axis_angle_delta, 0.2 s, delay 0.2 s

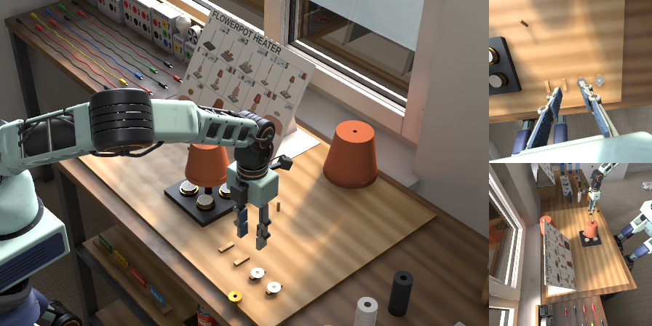R 439 -279 111, 2 1 -100, 5 -100 -1, 43. Base. Camera -378 -1082 1217, 55 56 -62, 71 -70 0

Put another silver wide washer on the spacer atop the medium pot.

position: -1.1 -3.1 -3.5; rotation: -0.27 0.34 -0.90 3.3
